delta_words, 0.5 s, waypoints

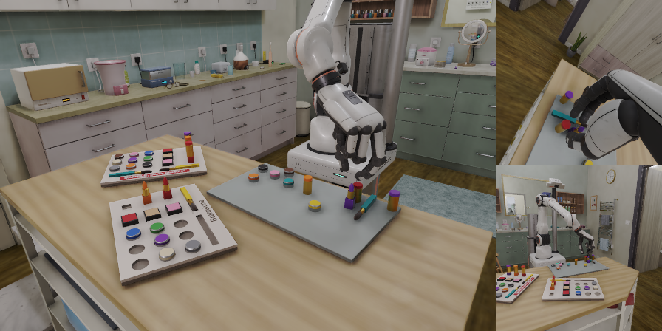R 236 321 697, -1 100 1, 65 2 -76, 26, tips 22 43 177, 34 90 178, 9 90 178, -14 57 94, -31 55 84. Base. Camera 421, -1 40 91, 100 3 0

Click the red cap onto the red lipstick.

R right 12 down 14 near 2 ccw 1 tipright 1 close 1t500500500i500500500m500499500r500500500l501501499 B500500500
